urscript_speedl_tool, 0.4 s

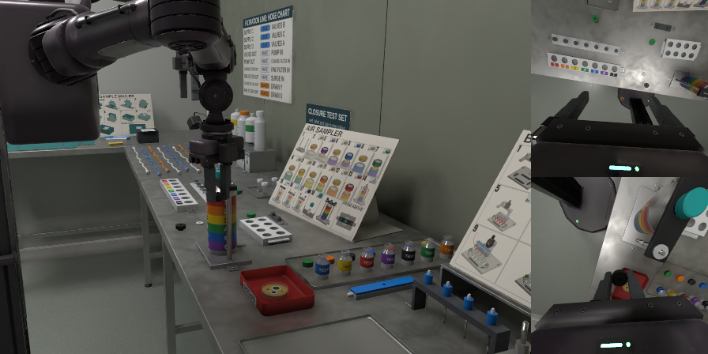R -98 264 962, 0 100 0, 70 0 71, 27. L -232 88 1460, 0 100 0, 43 0 -90, 110. Base. Camera 454, 0 23 97, 100 -1 0

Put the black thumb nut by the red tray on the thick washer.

speedl(in_tool([0.080, 0.125, -0.086, -0.01, 0.00, -0.49]), a=5) # right
rq_move(255) # right
speedl(in_tool([0.000, -0.002, 0.000, 0.00, 0.00, 0.00]), a=5) # left
rq_move(0) # left
set_base([0.000, 0.000, 0.000])
